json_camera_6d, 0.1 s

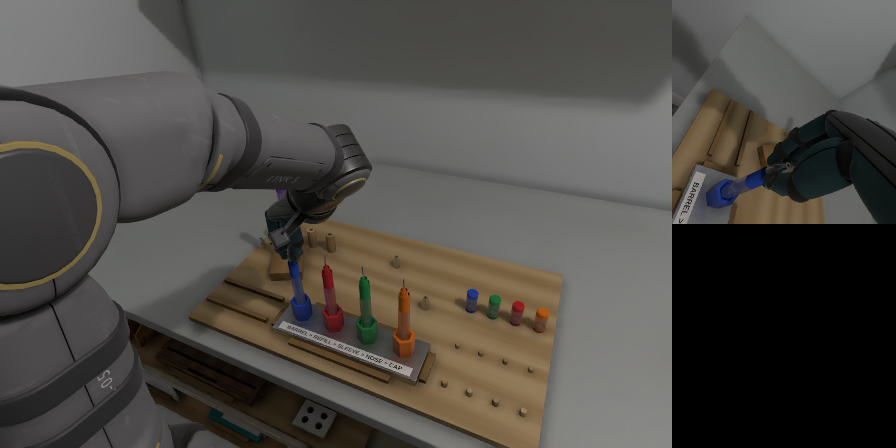R -65 43 622, 8 79 61, -64 -43 63, 5, tips 13 31 104, 20 48 105, 6 49 105. Base. Camera 1354, -9 -80 -59
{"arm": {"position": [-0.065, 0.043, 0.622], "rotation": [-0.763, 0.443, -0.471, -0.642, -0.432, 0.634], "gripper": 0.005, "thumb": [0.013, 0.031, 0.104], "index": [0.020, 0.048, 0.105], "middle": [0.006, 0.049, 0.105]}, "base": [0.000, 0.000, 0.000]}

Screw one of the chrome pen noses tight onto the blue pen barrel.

{"arm": {"position": [-0.066, 0.045, 0.621], "rotation": [-0.977, 0.191, -0.095, -0.192, -0.592, 0.783], "gripper": 0.000, "thumb": [0.014, 0.042, 0.101], "index": [0.019, 0.042, 0.103], "middle": [0.005, 0.042, 0.103]}, "base": [0.000, 0.000, 0.000]}
